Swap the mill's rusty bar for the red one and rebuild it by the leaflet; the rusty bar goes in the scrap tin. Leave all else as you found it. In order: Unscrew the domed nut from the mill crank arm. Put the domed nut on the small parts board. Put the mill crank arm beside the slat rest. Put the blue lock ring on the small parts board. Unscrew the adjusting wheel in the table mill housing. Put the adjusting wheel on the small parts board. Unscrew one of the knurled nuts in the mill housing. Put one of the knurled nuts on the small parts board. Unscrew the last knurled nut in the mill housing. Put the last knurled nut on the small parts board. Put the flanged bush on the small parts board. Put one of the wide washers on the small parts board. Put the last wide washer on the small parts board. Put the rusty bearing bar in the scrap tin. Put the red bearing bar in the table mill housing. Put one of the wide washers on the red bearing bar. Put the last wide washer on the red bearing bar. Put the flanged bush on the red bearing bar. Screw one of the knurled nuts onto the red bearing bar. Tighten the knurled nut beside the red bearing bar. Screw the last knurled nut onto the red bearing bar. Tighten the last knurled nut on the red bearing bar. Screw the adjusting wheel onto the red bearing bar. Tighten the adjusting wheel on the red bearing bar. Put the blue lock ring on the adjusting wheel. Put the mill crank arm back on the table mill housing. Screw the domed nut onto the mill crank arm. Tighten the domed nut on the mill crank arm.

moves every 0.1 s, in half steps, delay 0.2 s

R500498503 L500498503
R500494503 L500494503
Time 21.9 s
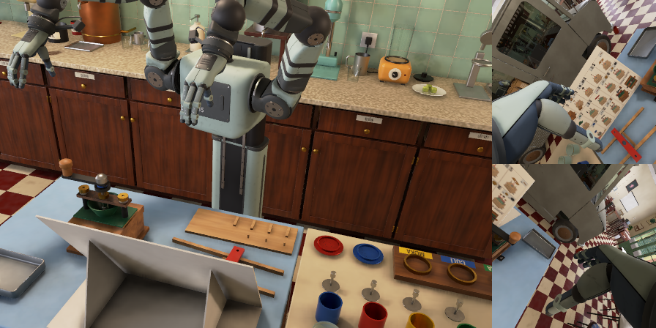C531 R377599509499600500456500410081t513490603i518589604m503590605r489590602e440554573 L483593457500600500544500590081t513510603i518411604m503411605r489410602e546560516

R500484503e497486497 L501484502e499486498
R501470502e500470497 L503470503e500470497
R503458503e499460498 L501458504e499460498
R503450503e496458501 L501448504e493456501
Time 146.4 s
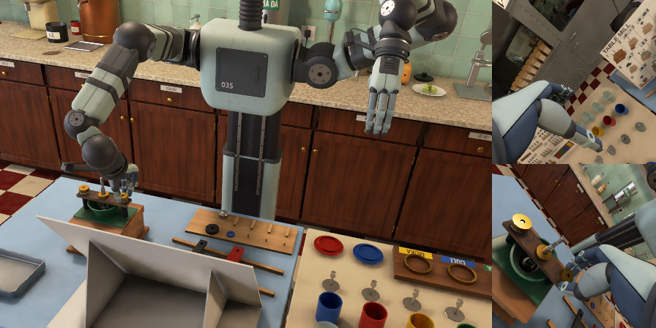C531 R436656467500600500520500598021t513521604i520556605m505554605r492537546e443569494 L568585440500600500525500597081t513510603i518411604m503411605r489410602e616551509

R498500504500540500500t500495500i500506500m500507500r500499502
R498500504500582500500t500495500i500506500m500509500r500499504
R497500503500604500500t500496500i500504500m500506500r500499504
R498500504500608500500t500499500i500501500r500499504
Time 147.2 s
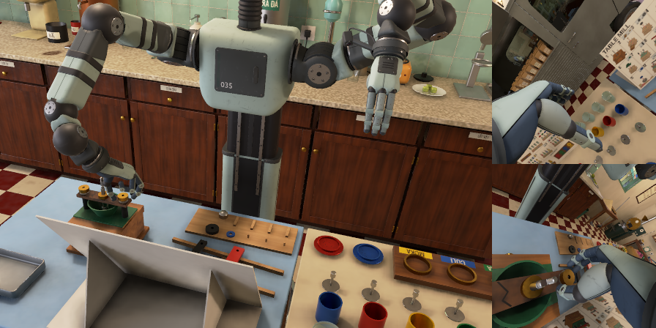C531 R436656467500600500598500521033t513517604i520562605m505562605r492534553e422560506 L567585440500600500525500597081t513510603i518411604m503411605r489410602e616551509

R498498501498608501500
R497500503498608501500
R500500503500608500500
R501498502500608500500
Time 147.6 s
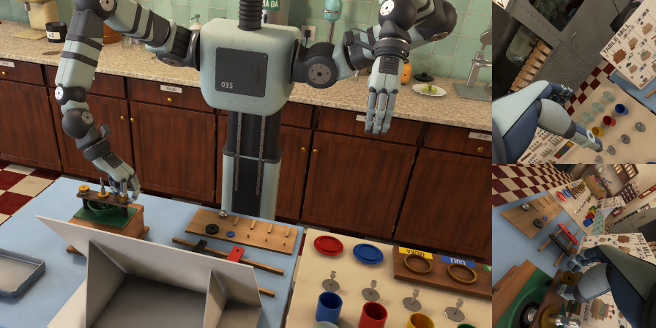C531 R436656467500600500582500443032t513517604i520561605m505562605r492534556e417550516 L567585440500600500525500597081t513510603i518411604m503411605r489410602e616551509

R500498500500606503500
R498498501500604503500
R498498501500598503500e548484482
R500498500498590501500e534498481
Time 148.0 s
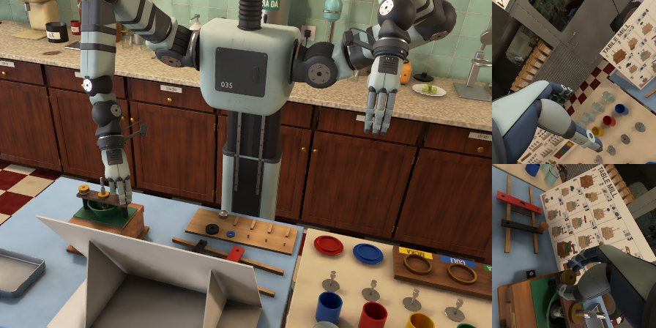C531 R436656467500600501525501403032t513517604i520561605m505562605r492534556e420545518 L567585440500600500525500597081t513510603i518411604m503411605r489410602e616551509

R498498501498584501500e542510469
R497498500500582503500
R499498498500582503500
R502500499501588502500
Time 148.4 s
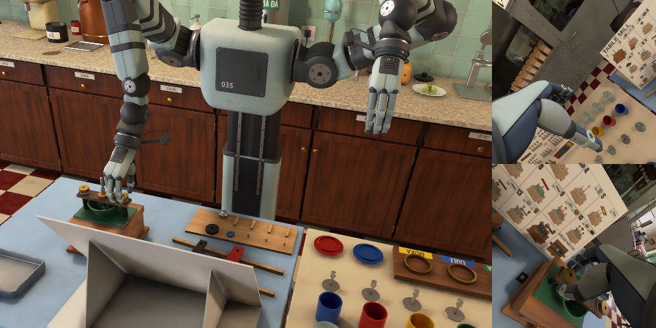C531 R436655467500600500452500412032t513517604i520561605m505562605r492534556e434543511 L567585440500600500525500597081t513510603i518411604m503411605r489410602e616551509

R500500500500598500500e569528466
R497500500498606501500
R496500501500610503500
R497500500501610502500
